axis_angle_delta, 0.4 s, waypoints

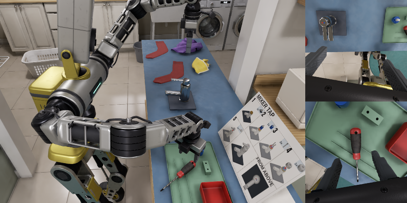R 493 -60 140, 3 14 -99, 87 -49 -4, 60. L 444 311 454, 0 0 -100, 0 -100 0, 110. Base. Camera 456 -671 882, -14 77 -62, 98 18 0

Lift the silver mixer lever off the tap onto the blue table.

right position: 0.9 2.1 -2.3; rotation: -0.39 0.04 -0.92 11.4
left position: 0.0 0.0 0.0
base: 0.0 0.0 0.0
